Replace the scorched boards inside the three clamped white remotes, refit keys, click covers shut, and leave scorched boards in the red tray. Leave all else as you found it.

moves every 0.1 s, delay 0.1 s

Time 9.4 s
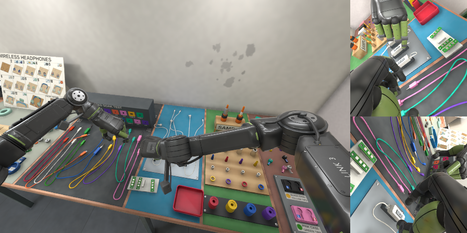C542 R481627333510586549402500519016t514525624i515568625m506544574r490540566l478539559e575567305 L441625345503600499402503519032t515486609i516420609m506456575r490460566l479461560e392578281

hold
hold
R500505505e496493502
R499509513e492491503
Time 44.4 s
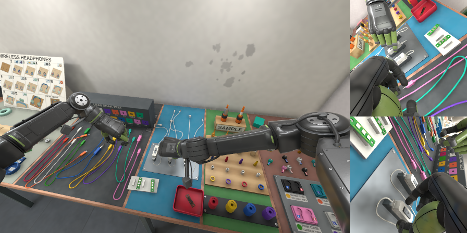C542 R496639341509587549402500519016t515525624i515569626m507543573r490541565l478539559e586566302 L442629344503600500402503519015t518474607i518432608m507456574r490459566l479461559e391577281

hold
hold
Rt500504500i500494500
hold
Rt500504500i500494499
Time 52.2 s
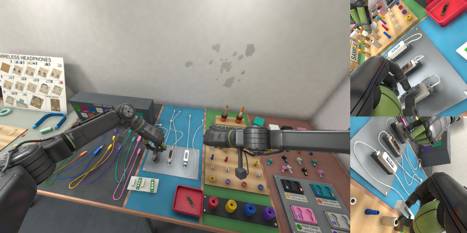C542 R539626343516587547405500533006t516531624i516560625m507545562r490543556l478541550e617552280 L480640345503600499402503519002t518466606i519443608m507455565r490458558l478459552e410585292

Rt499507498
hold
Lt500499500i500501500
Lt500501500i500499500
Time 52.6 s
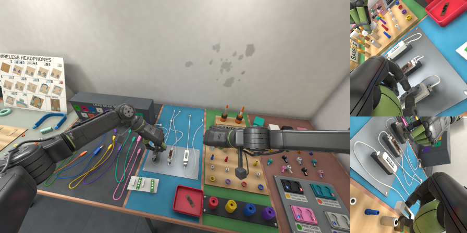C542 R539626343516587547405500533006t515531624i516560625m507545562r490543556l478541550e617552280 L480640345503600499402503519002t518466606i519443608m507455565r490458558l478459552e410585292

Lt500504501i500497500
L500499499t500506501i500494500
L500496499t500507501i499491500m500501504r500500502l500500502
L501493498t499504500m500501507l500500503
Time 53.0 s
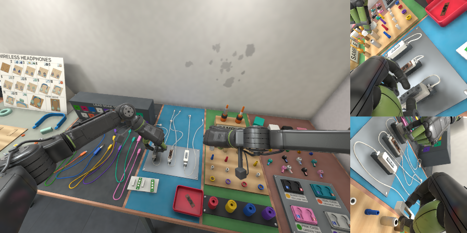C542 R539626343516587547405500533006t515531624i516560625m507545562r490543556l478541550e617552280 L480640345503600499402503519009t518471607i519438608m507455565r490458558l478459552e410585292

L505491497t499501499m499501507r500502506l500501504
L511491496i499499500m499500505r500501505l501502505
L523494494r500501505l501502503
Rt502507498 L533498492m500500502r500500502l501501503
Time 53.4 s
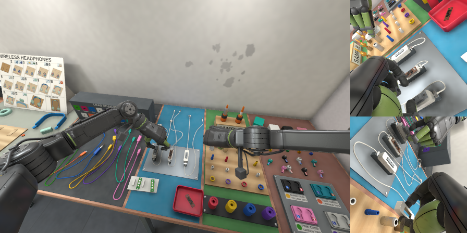C542 R539626343516587547405500533006t515531624i516560625m507545562r490543556l478541550e617552280 L483637344503600499402503519014t517474607i518433608m506457573r490460564l479460557e411584293

L533505492r500500502
L527510493l500500501
L514513495
L504512498
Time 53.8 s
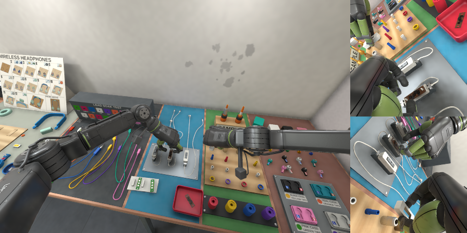C542 R539626343516587547405500533006t516531624i516560625m507545562r490543556l478541550e617552280 L496640342502600499402502519013t517473606i517433608m506457574r490460566l479461559e418586296

L499507498
hold
hold
hold
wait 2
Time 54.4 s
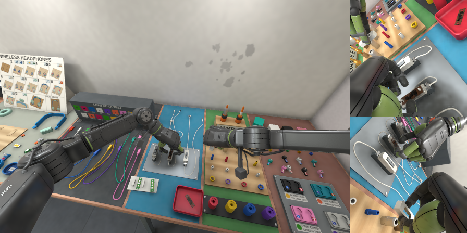C542 R539626343516587547405500533006t516531624i516560625m507545562r490543556l478541550e617552280 L496642342503600499402503519013t517473606i517433608m506457574r490460566l479461559e419587296

hold
L500499499
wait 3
L499503498500500499500t501495500i501506500
L499505498
L499504499t500496500i500506500
Lt500498500i501506500
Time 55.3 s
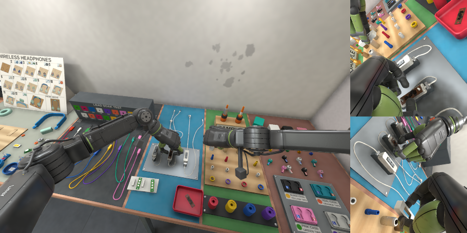C542 R539626343516587547405500533006t516531624i516560625m507545562r490543556l478541550e617552280 L496643342504600499402504519008t518470607i518437608m506457574r490460566l479461559e419588295

L500501498i501506500
Lt500498500i501506500
Lt500497500i500506499
Lt500499499i500502498
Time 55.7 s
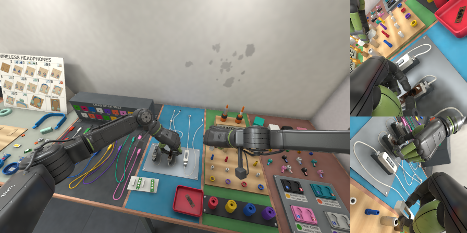C542 R539626343516587547405500533006t516531624i516560625m507545562r490543556l478541550e617552280 L497644342504600499402504519002t518468607i519444609m506457574r490460566l479461559e419588295

L499500498t501497498i501503497m500500497r500500497l500500498
Li501503497
Lt500496498i500505498m500500497r500500497l501500497
Lm500500497r500500497
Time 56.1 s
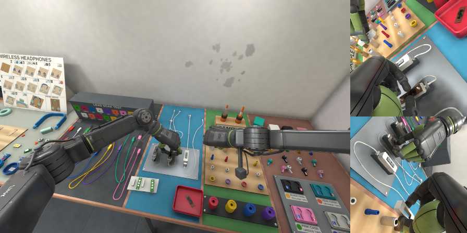C542 R539626343516587547405500533006t516531624i516560625m507545562r490543556l478541550e617552280 L496644342504600499402504519001t518467607i519444608m506457572r490460564l479461558e419588295

Li501505498m500500497l501499498
Lm500500497r500500497l500500498
hold
L500499498m500500497r500499497l500499498
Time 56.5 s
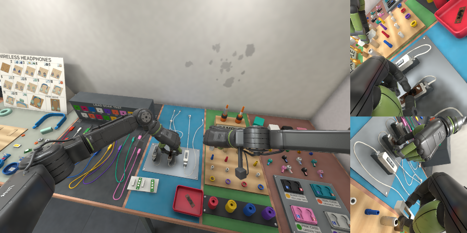C542 R539626343516587547405500533006t516531624i516560625m507545562r490543556l478541550e617552280 L496643342504600499402504519001t518467607i519444608m506456568r491460561l479460555e419588295

L500497498
L499495498e506495505
L499494499m500499499r499499499l500499499
L499492499
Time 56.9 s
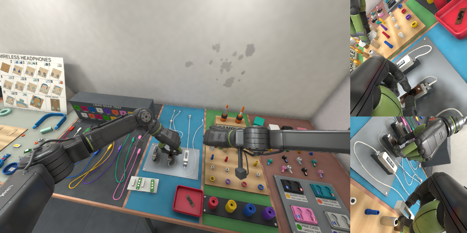C542 R539626343516587547405500533006t516531624i516560625m507545562r490543556l478541550e617552280 L497643342504600499402504519001t517467607i519444608m506456565r491459558l479459553e419587296

L500491496
L503493490500496500500
L507496480500491500500
L512499468500488500500
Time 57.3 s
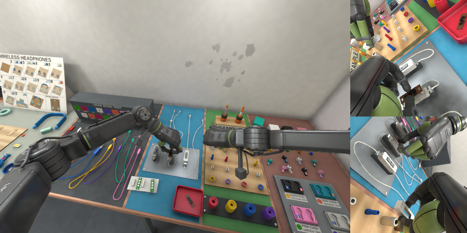C542 R539626343516587547405500533006t516531624i516560625m507545562r490543556l478541550e617552280 L497639341504600499402504517002t518467607i519444608m506456565r490458558l479459552e417586296

L517500458500487500500
L519500453500487500500
L520500451500486500500
L520501451500485500500
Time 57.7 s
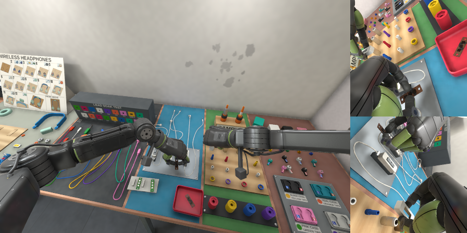C542 R539626343516587547405500533006t516531624i516560625m507545562r490543556l478541550e617552280 L504639325503600500400503499002t518467607i519444608m506456565r490458558l478459552e411587292

L520502451499485500500
L519504453499486500500
L518508456500487500500
L512514473500488499500
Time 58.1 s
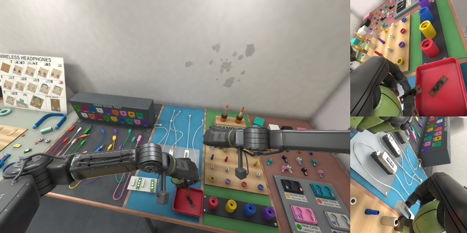C542 R539626343516587547405500533006t516531624i516560625m507545562r490543556l478541550e617552280 L512640304503600501403503477002t518467607i519444608m506456565r490458558l478459552e412593289

L505519489500489499500e506517492
L500517497
Rt500507498 L499510499500498501500
L499504500
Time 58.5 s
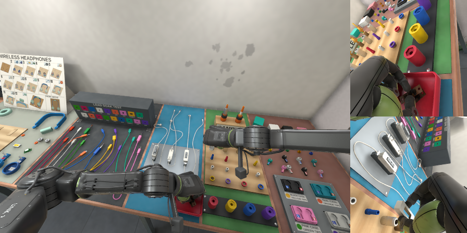C542 R539626343516587547405500533006t516531624i516560625m507545562r490543556l478541550e617552280 L516646297503600501407503463002t517467607i519444608m506456565r490458558l478459552e415601286

hold
hold
hold
Lt500498499i500503499
L499501498t500499500i500501500
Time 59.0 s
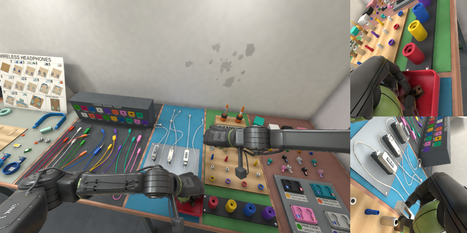C542 R539626343516587547405500533006t515531624i516560625m507545562r490543556l478541550e617552280 L516647298502600501407503463002t517467607i519444608m506456565r490458558l478459552e415602285

Lt500502500i500498500
L500499498t500505501i500496499
L500496499t500508499i499489499m500500502r500500502l500500502
L500492499t500504500i499491500m500501505r500501504l500500503
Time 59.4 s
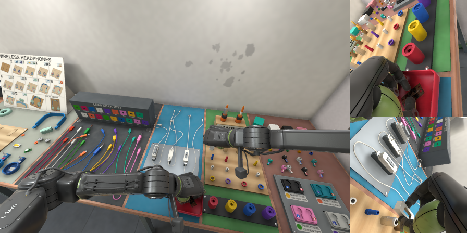C542 R539626343516587547405500533006t515531624i516560625m507545562r490543556l478541550e617552280 L516647298503600501407503463007t517470607i518441608m506456565r490458558l478459552e415602285

L499486499500502500500t500501499i499495500m500500506l500502505
L497481499501505500500m500500506r500500503
L484480503501507500500m500500504r500500503l500500502
L470482508500508500500t500499500l501500502
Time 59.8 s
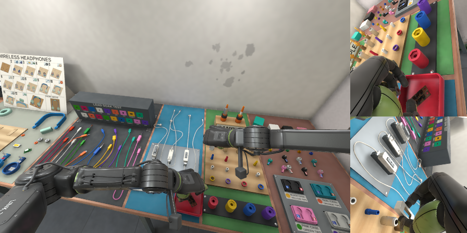C542 R539626343516587547405500533006t515531624i516560625m507545562r490543556l478541550e617552280 L514640298503600502405503468013t517473606i517434608m506456572r490459562l478460557e415598287

L458489512500508500500m500500502r500500502
L452496514500508500500m500500501r500500502
L450500514500508500500
L451502514500509500500r500501501
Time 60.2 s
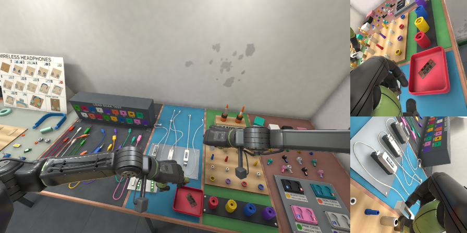C542 R539626343516587547405500533006t515531624i516560625m507545562r490543556l478541550e617552280 L496636304503600501402503479012t517472607i517434608m506456574r490459565l479460559e399588284

L458509512500508500500
L468517509499508500500
L482520504499508500500
L495517500500506500500
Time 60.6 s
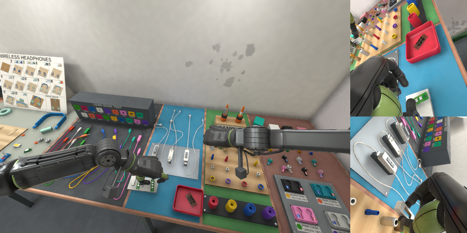C542 R539626343516587547405500533006t515531624i516560625m507545562r490543556l478541550e617552280 L480641309504600500400504491012t517472607i517434608m506456574r490460566l479460559e388582275

L501510498501504501500
hold
hold
hold
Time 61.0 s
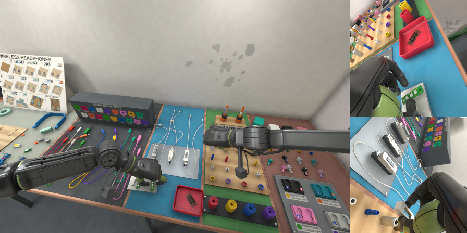C542 R539626343516587547405500533006t515531624i516560625m507545562r490543556l478541550e617552280 L480644309503600501400503496012t518472607i517434608m506456574r490460566l479460559e388583275

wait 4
L501502498t500499499i500502499
L501504498499500500500t500496498i501504498m500500498r500500498l500500499
L500505498t500499500i500501500m500500501r500499500l500501500
L500504499t500498500i500502500m500500499r500500499l500500499
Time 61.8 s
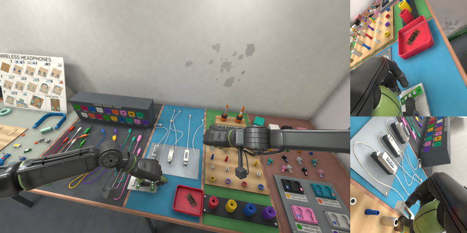C542 R539626343516587547405500533006t515531624i516560625m507545562r490543556l478541550e617552280 L480645309503600500400503496008t518470605i518436607m506456573r490460565l479461559e388583275

L500503499t500501501i500499501m500500501r500500501l500500501
L500501498t500499500i500502500m500500499
Lt500501500i500500501m500500501
Li500501500
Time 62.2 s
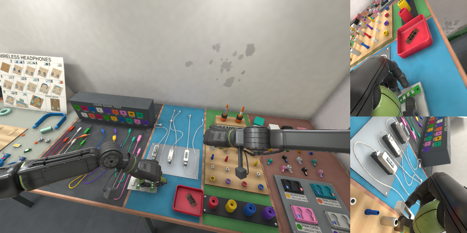C542 R539626343516587547405500533006t515531624i516560625m507545562r490543556l478541550e617552280 L480646309503600500400503496008t517469606i518436608m506457573r490460566l478461559e389584275

Rt501507499 L500500499t500496500i501505500
hold
L500500500501500500500i500505500
Lt500498500i500505500
Lt500501500i500501500
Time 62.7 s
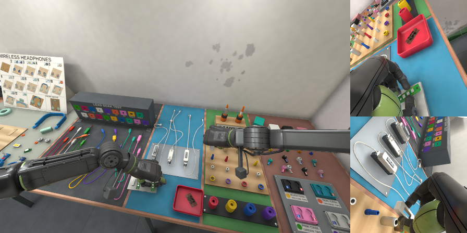C542 R539626343516587547405500533006t515531624i516560625m507545562r490543556l478541550e617552280 L480646309503600500400503496002t518466606i518441608m506457574r490460566l478461559e389584275

Lt500500499i500502498m500500499r500500499l501500499
Lt501498498i501503497m500500497r500500497l501500497
hold
Lt500497499i501504499m500500497r500500497l501500497
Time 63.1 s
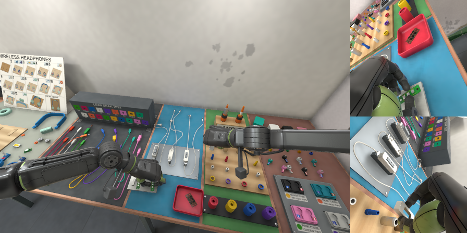C542 R539626343516587547405500533006t515531624i516560625m507545562r490543556l478541550e617552280 L480646309503600500400503496002t518466606i518443607m506457573r490460565l479461558e388584275

Lm500500497r500500497
L500498498m500500497l500500498
L500495499m500500497r500500497l500500498
L501488501500502500500e504493508
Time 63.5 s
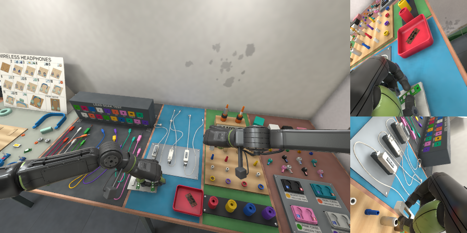C542 R539626343516587547405500533006t515531624i516560625m507545562r490543556l478541550e617552280 L480646309503600500400503496001t518466606i519443608m506456569r490460561l479461555e388584275

L504482505500504501500m500500497r500499498l500499498
L511485520500506501500
L519491535500507500500
L524496544500507500500m500499499r499499499l500499499
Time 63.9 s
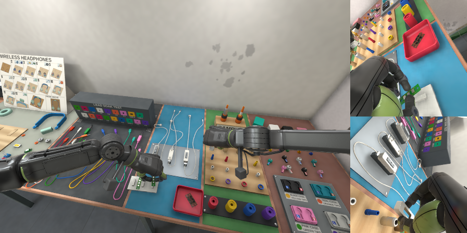C542 R539626343516587547405500533006t515531624i516560625m507545562r490543556l478541550e617552280 L482640314503600500400503501001t518466606i519443608m506456565r490459558l479460553e391581280

L525498545500507500500
L524500543500507500500
R499500498 L521500539501506500500
L514503527501505500500
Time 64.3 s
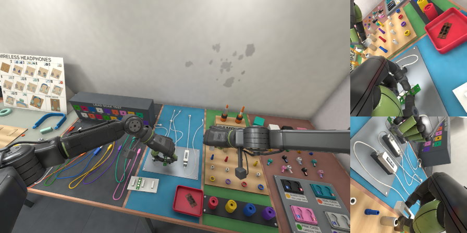C542 R539626343516587547405500533006t515531624i516560625m507545562r490543556l478541550e617552280 L492639333503600499401503512001t518466606i519443608m506456564r490458558l478459552e408583292

L509505516501505500500
L503504506
hold
hold
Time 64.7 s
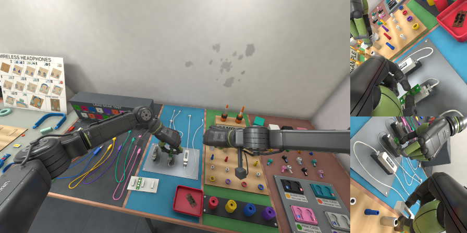C542 R539626343516587547405500533006t515531624i516560625m507545562r490543556l478541550e617552280 L497641342503600499402503519001t518466606i519443608m506456564r490458558l478459552e418584297

hold
hold
hold
L499500499
hold
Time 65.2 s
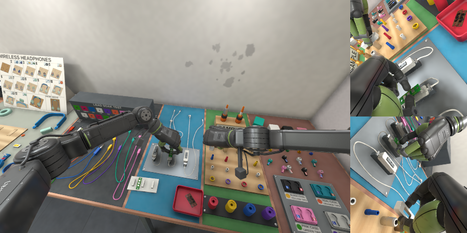C542 R539626343516587547405500533006t515531624i516560625m507545562r490543556l478541550e617552280 L497641342503600500402503519001t518466606i519443608m506456564r490458558l478459552e418584297

hold
hold
L499500497502504497500
L498501497503507495500
L498502497502505496500
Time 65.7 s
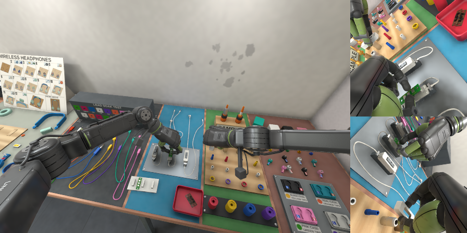C542 R539626343516587547405500533006t515531624i516560625m507545562r490543556l478541550e617552280 L497641342505600501402504521001t518466606i519443608m506456564r490458558l478459552e418584296

L499502498
L500503498
L500504498e508499504
L499504499e509500504
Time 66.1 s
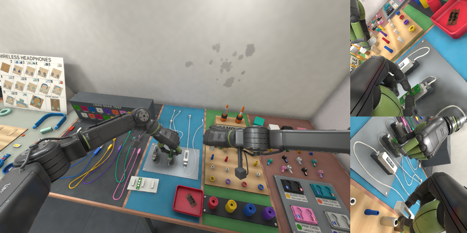C542 R539626343516587547405500533006t515531624i516560625m507545562r490543556l478541550e617552280 L496642342508600502404508526001t518466606i519443608m506456564r490458558l478459552e418586296

L499503499
hold
hold
hold
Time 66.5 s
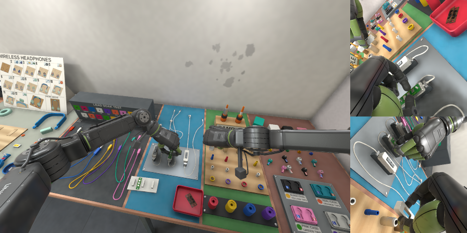C542 R539626343516587547405500533006t515531624i516560625m507545562r490543556l478541550e617552280 L496643342508600502404507525001t518466606i519443608m506456564r490458558l478459552e418586296

Lt500499500i500502499
L500501498t500500501i500501500
L500500498t500502500i500498500
L499499498t500505501i500495500
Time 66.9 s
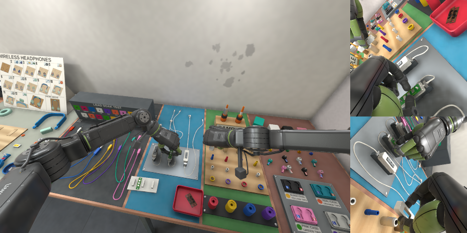C542 R539626343516587547405500533006t515531624i516560625m507545562r490543556l478541550e617552280 L497643342508600502404507525002t518466606i519443608m506456564r490458558l478459552e418586296

L499496498t500509501i499489500m500501502r500500502l500500502
L499492499t500506500m500501505r501502503l501502503
L499488499500499501500t499502499i499495499m500500506r500501506l501503503
L497485499m500500506l500501502
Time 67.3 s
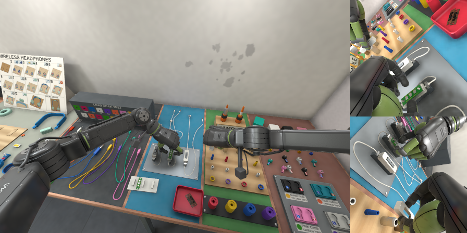C542 R539626343516587547405500533006t515531624i516560625m507545562r490543556l478541550e617552280 L496641342508600502404507525014t518474607i518433608m506457568r490460560l479460554e417585296

L485487501499498501500m500500505l500500502
L472492504499497502500r500500502
L466497505499498502500r500500502l501501502
L468500505499498502500l501500502e493496498
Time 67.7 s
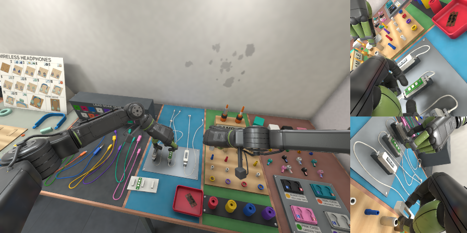C542 R539626343516587547405500533006t515531624i516560625m507545562r490543556l478541550e617552280 L488637343505600501403505522014t517473606i518432607m506457574r490460564l478461557e413582295

Rt502508498i501493498 L477503503499498502500r500500501e498497500
L487504501499498502500l500500501
L495504499l500500501
hold
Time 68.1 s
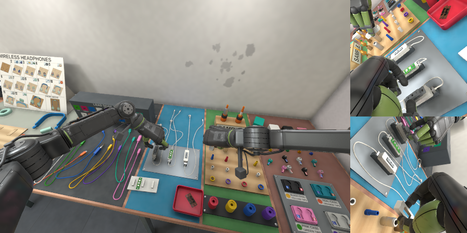C542 R539626343516587547405500533006t516531624i516560625m507545562r490543556l478541550e617552280 L480638345503600499402503519014t517473606i518432607m506456574r490460566l479461559e409581293

L500500498
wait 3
L500501498500498500500t500495500i500504500
L501503497500497500500
L501505497i500504500
